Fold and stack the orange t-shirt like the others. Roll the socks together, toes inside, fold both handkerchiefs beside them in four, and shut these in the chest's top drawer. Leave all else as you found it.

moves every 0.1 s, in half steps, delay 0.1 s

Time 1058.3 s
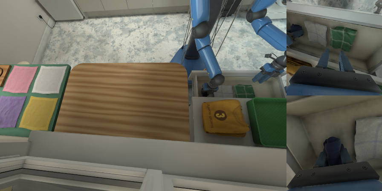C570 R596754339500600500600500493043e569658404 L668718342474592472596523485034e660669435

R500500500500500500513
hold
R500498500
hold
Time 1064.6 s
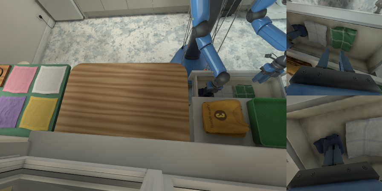C570 R601748339500600500600500493006e570659405 L668718342474592472596523485034e660669435

R485502501
R481500503
R481500503
R483500502
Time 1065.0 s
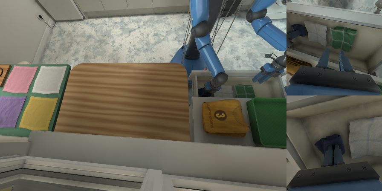C570 R598749339500600500600500493008e569659406 L668718342474592472596523485034e660669435

R482500500
R482500500
R483500502
R483500502
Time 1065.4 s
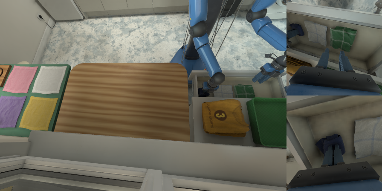C570 R594749339500600500600500493008e567660408 L668718342474592472596523485034e660669435

R483500502
R485500501
R487500500
R489500501
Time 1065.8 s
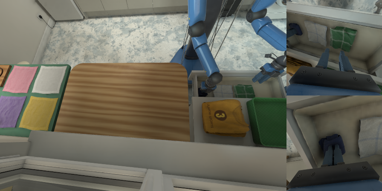C570 R591749339500600500600500493008e565661409 L667718342474592472596523485034e660669435

R494500501
hold
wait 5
R498500501
R496500500
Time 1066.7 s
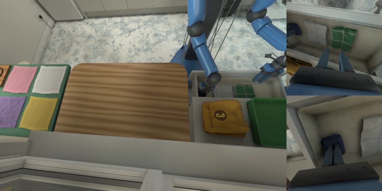C570 R589749339500600500600500493008e564661410 L668718342474592472596523485034e660669435

R494500501
R492498502
R494492501
R497486499
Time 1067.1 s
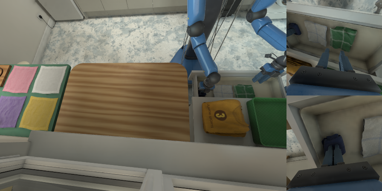C570 R588749340500600500600500493008e564662410 L668718342474592472596523485034e660669435

R500482500
R500480500
R502484499
R500488500
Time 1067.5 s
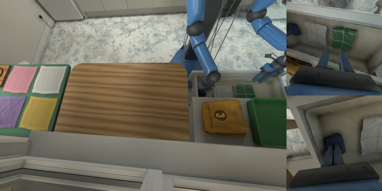C570 R588746340500600500600500493008e563663412 L667718342474592472596523485034e660669435

R500490500
R500494500
hold
R501498502
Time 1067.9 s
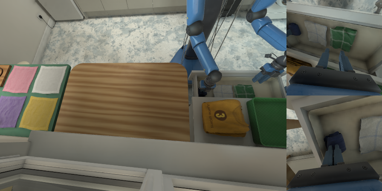C570 R588744339500600500600500493008e563663412 L667718342474592472596523485034e660669435

hold
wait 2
R500492500
R502486499500500500504
R503478501497500499500
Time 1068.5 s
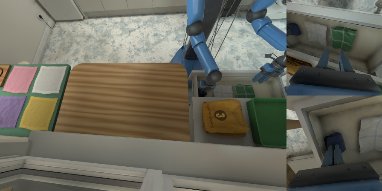C570 R588743340500600500600500493008e563663413 L668718342474592472596523485034e660669435

R504472503496500500508
R504466503
R505460502496500502511
R506458504496500500500
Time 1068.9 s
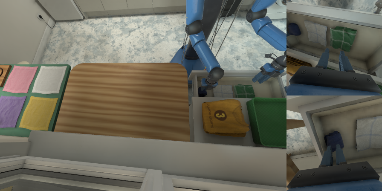C570 R589737340500600498600500493016e562664415 L667718342474592472596523485034e660669435

R507458505496500500515
R511460508496500500500
R514462509494500501513
R514468509494500501500
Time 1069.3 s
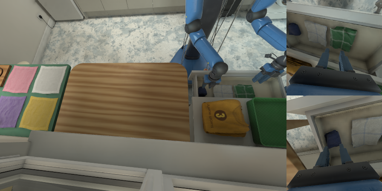C570 R591728341500600494600500493034e562665419 L667718342474592472596523485034e660669435

R512476510496500500503
R508482507496500500500
R506486504
R504492503
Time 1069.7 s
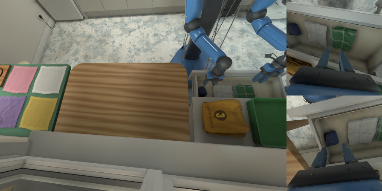C570 R593722343499599490600500493049e561666422 L668718342474592472596523485034e660669435

hold
hold
hold
L496500509497500499500
L491498518495498498495
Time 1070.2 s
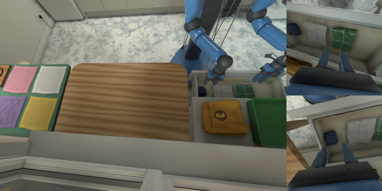C570 R594721343499599490600500493049e562666422 L668718342474592472596523485034e660669435

L486498525491498496500
L485498532486498494490
L483498540482496491500
L478498545479494490494
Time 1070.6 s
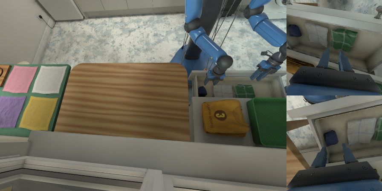C570 R594721343499599490600500493049e562666422 L665718347477591465597519485025e657669444

L477498548478494491500
L478500549478496491496
L477504548480496492500
L477506548481496494495
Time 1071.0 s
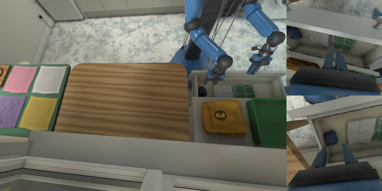C570 R594721343499599490600500493049e562666422 L660718357485585450599510487015e653664465

L477508548482494496500
L480512549484494495500
L481514546484496495500
L482516543484496495500
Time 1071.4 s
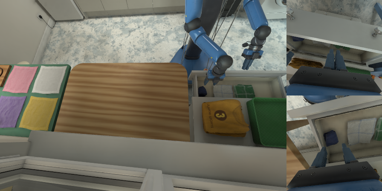C570 R594721343499599490600500493049e562666422 L656720368491578439599504490009e656656482

L485520537485496497500
L488524529487496497503
L490532521493498499503
L493538513498500501503
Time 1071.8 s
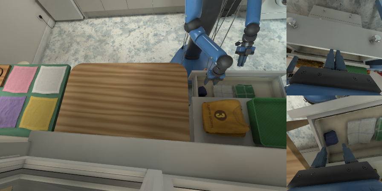C570 R594721343499599489600500493049e562666422 L652724376495571430600500492009e671651489

L498544505500500500503
L498546501500500500494
L500544500
L501542497
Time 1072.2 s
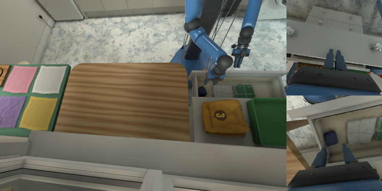C570 R594721343499599490600500493049e562666422 L651734378494570429600500492012e674652486

L500534496
L498526492
L499518489
L499512489
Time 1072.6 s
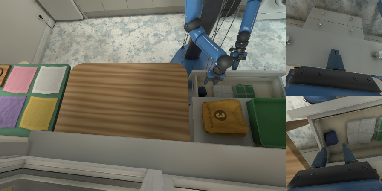C570 R594721343499599490600500493049e562666422 L651742377494571429600500492001e672655482

L501508493
L501504493
L500502496
hold
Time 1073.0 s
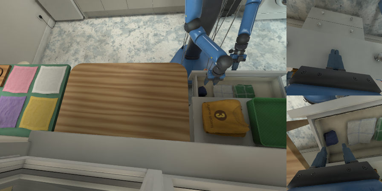C570 R594721343499599490600500493049e562666422 L651744375494571429600500492001e670657480

hold
hold
L498500496
L498500492
L499498489
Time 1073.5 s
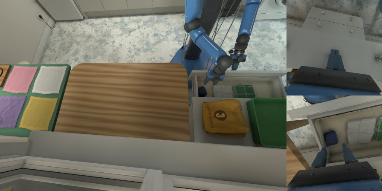C570 R594721343499599490600500493049e562666422 L651744374494571429600500492001e670657480

L500498487
L499500485
L499500476
L499500467
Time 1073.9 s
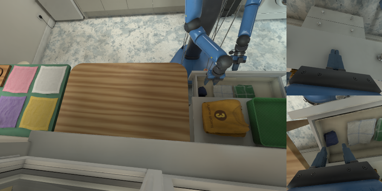C570 R594721343499599489600500493049e562666422 L651744372494571430600500492001e669658478

L497500459
L496500457
L498500456
L497498459
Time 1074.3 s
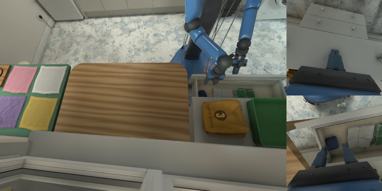C570 R594721343499599489600500493049e562666422 L650744364494571430600500492001e666661473

L497498459
L496498457
L496498457
L497498459
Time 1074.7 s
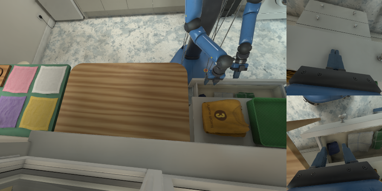C570 R594721343499599489600500493049e562666422 L650744355494571430600500492002e664664467

L499498458
L498498456
L497498459
L497498459
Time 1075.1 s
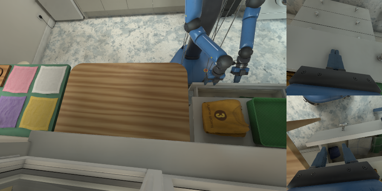C570 R594721343499599489600500493049e562666422 L649744347494571430600500492002e663666459

L497498459
L497498459
L497498459
L497498459
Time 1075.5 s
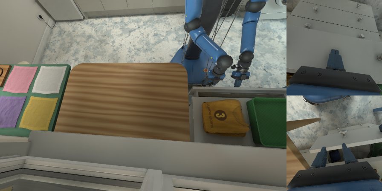C570 R594721343499599489600500493049e562666422 L648744338494571430600500492001e662668452

L497500459
L497500459
L498498461
L498498461
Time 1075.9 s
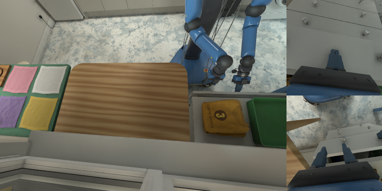C570 R594721343499599489600500493049e562666422 L648744330494571430600500492001e660669444

L497498459
L496498462
L498500470
L497500477
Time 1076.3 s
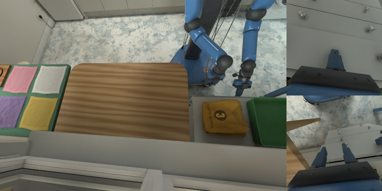C570 R594721343499599490600500493049e562666422 L647744322494571430600500492002e659669436

L498500483
L498500483
L499500485
L500500487
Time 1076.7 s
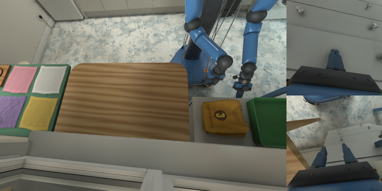C570 R594721343499599489600500493049e562666422 L647744317494571429600500492001e659669432

L499500494
L500498496
hold
L500500500
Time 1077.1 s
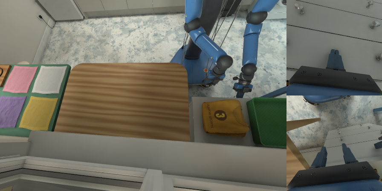C570 R594721343499599490600500493049e562666422 L647744316494571429600500492001e659669430

hold
hold
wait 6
L499500498
L500500496
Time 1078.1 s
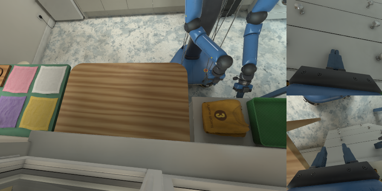C570 R594721343499599490600500493049e562666422 L647744316494571430600500492001e659669430

L499498494
L499500494
L500500496
L500500496
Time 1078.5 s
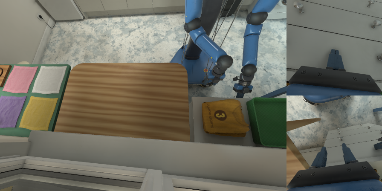C570 R594721343499599490600500493049e562666422 L646744315494571429600500492001e658669428

hold
hold
hold
R498498501 L500498500500500500506
R496496502500500500503 L501494506500500500509
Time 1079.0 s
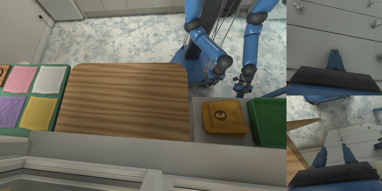C570 R594721343499599489600500493049e562666422 L646744315494571430600500492001e658669428

R495494503498500501500 L501492515502500499500
R494492505496500500506 L501490524504500500518
R490490507 L501484529
R488486506496500500503 L503478532504500500513
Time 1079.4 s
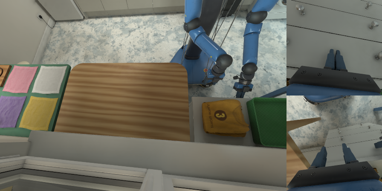C570 R593720344499599488600500493056e561667424 L647742317494572431600500492015e659669431

R485482506494498501500 L503470532508500498500
R481478507491496500503 L503462532511500499509
R476474506491496500500 L503454532513500498500
R473472505489496501503 L503450532513500500510
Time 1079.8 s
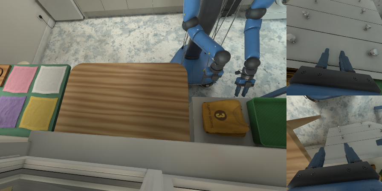C570 R589716345499599483600500494062e559668428 L647736324495576435600500492037e660669439

R473470505489496501500 L500446531513500500500
R474472507489494501504 L502446530515500499509
R474470507489494501500 L502446530515500499500
R474470507489494501503 L501446529513500498507
